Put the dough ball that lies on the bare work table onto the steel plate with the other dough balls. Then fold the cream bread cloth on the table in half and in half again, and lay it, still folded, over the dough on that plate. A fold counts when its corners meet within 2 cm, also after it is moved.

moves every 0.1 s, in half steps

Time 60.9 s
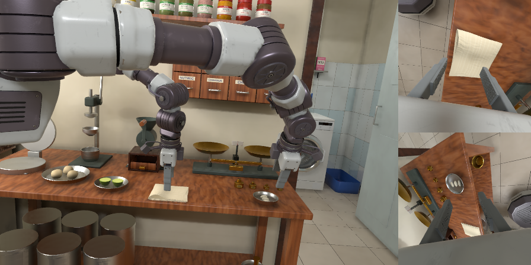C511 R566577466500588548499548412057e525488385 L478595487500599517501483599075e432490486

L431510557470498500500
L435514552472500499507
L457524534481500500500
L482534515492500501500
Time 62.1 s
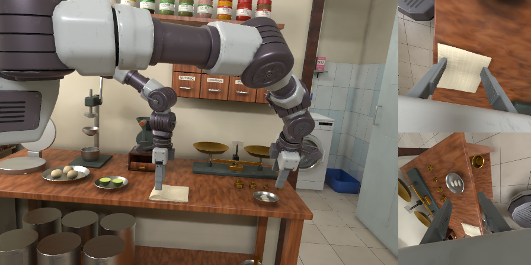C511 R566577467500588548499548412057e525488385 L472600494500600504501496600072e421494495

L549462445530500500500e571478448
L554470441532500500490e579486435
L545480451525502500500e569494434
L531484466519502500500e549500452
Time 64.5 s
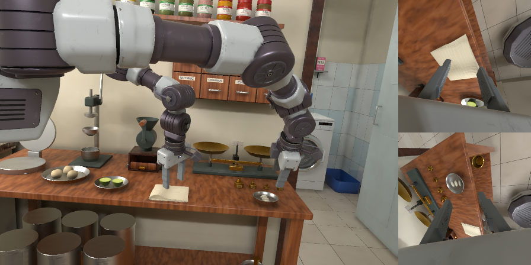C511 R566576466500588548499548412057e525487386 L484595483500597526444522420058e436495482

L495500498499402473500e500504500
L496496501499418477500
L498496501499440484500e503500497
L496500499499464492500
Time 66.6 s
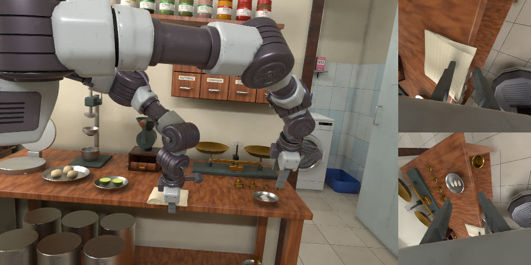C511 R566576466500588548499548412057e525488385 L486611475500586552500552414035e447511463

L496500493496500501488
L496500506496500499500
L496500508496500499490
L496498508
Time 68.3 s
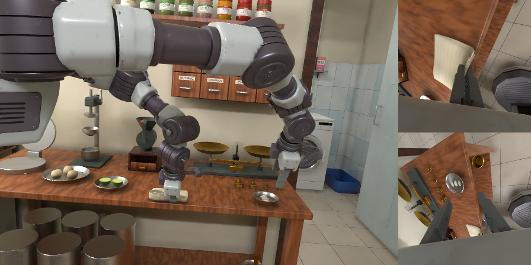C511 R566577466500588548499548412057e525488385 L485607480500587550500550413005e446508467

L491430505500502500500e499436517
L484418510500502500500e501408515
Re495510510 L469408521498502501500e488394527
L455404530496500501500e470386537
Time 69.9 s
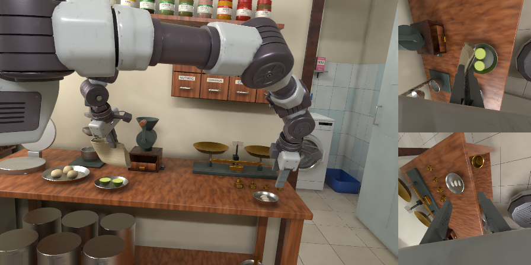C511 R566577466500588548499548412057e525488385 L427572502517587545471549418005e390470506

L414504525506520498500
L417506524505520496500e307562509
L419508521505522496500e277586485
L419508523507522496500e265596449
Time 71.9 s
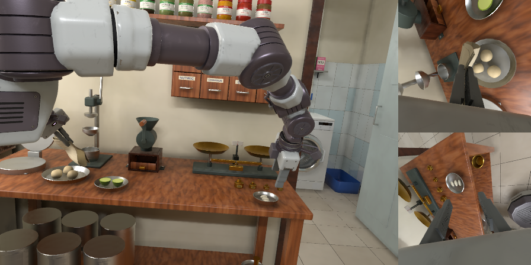C511 R566577467500588548499548412057e525488386 L384578515541579546447561441005e297499470

L482530477518502483500e467520439
L484528478518500483500e476516455
L483526482518500485500e497486499
L484518491516500490500e524456551
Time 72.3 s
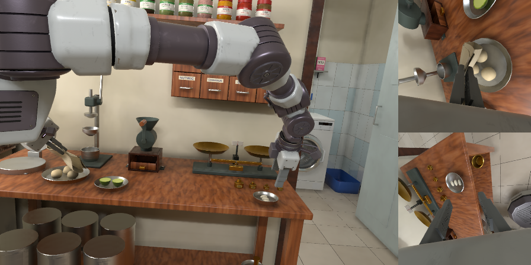C511 R565576466501588548499548412057e525488386 L381584512549568554454573449005e292501462

L489516491511500494500e550448591
L499518490508500493500e558476590
L498516488508500491500e552502571
L492514490508498491500e547518558
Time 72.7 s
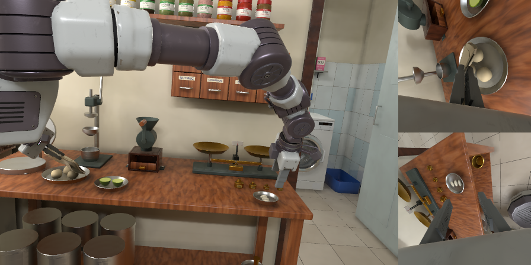C511 R566577467500588548499548412057e525489386 L380588510552564557457577453005e302494477

L487520487510498492500
L489528485512498492500
L489532485512500492500
L490532489510500492500e549570528
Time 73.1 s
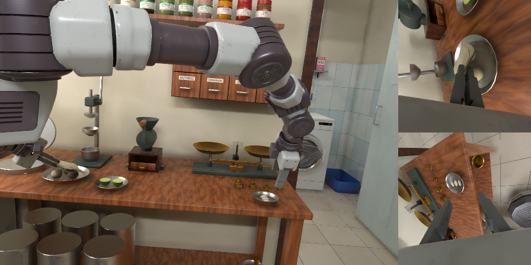C511 R566576466501588548499548412057e525488386 L377594507556557561462582458005e313504488

L492528490508500493500e532558512
L492524488506498494500e520550502
L495512491
hold
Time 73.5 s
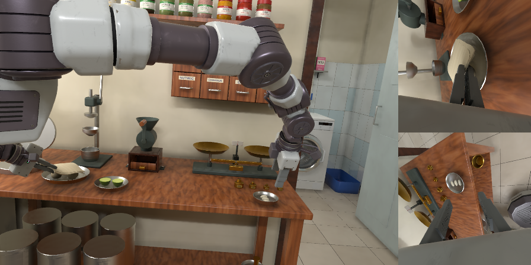C511 R565576466501588548499548412057e525488386 L376598506557553563465585460005e318513489

hold
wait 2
L499498498
hold
L501498497
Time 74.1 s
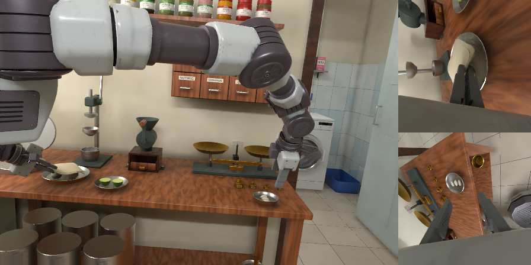C511 R566576466501588548499548412057e525488386 L376599506557553563465585460005e318513489

hold
hold
hold
L501496496500500500510
L501494496500500500516
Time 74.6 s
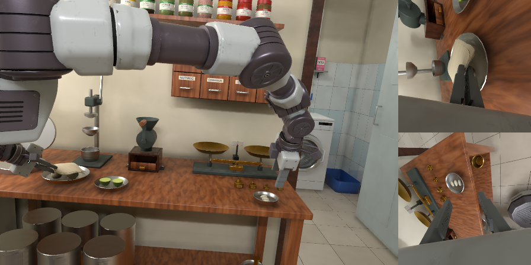C511 R566576466501588548499548412057e525488386 L376598506557553563465585460007e318513489

L499492496e490492495
L499490496500500500515e489492493
L499490496e489492493
L499492496500500500504e492492496
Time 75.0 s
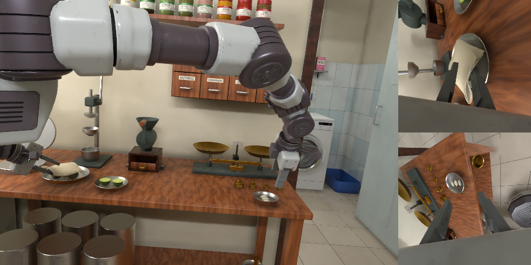C511 R566576466501588548499548412057e525488386 L376597506557553563465585460028e316512488

L489492487499500503500e487490492
L481490475497500503500e482484489
L475490469495500504500e478480486
L474488467493500504507e479474488
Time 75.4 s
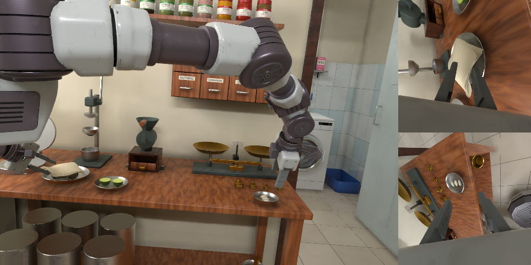C511 R566576466500588548499548412057e525488386 L373596502556556562463583458031e312509486

L471476465492500509500e473454488
L472458467489500510508
L479434475487502511500
L489418485487502511503
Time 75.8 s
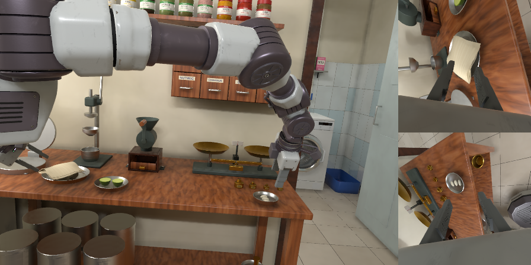C511 R566576466501588548499548412057e525489386 L368588497552564557458577452043e307496482

L497422492491500510500
L501442496494500506500
L501466497
L499488498498502501500
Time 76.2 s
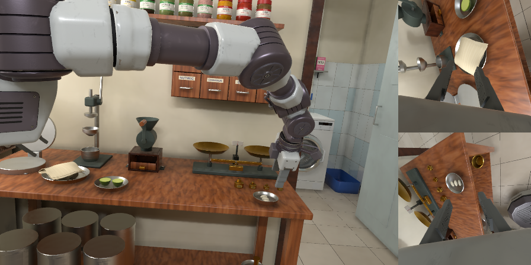C511 R566576466500588548499548412057e525489386 L367576496548569554454572449045e303477477

L501498497
hold
hold
hold
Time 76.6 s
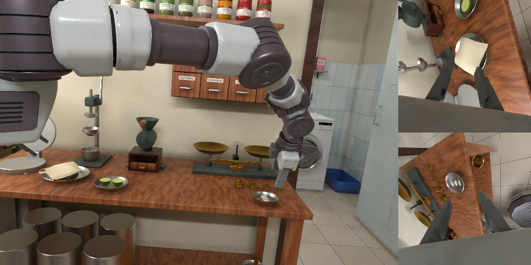C511 R565576466501588548499548412057e525489386 L367576496548570553453572448045e303476477

hold
L501498496
hold
hold
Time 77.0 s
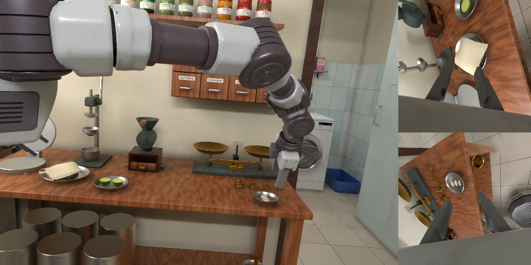C511 R566576466501588548499548412057e525489386 L368576496548570553453572448045e303476477

hold
hold
hold
hold
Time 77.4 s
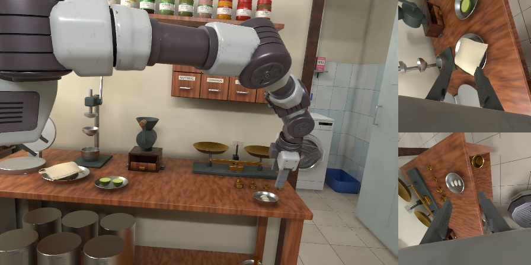C511 R566576466501588548499548412057e525489386 L367576496548570553453572448045e303476477

done
